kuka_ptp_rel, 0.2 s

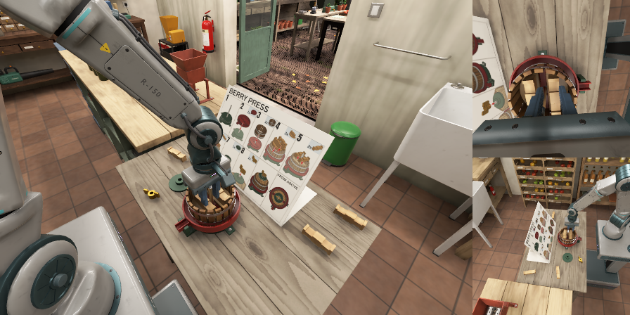R joints -46 19 -46 135 24 35 70, 400 30 122, 0 0 -100, -100 -2 0, 27. Torso joints 552. Base. Camera 222 -280 582, 49 56 -67, 76 -65 0

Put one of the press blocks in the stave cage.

PTP_REL {A1 4.06, A2 -0.01, A3 -1.15, A4 -3.97, A5 -1.68, A6 3.90, A7 -3.18}
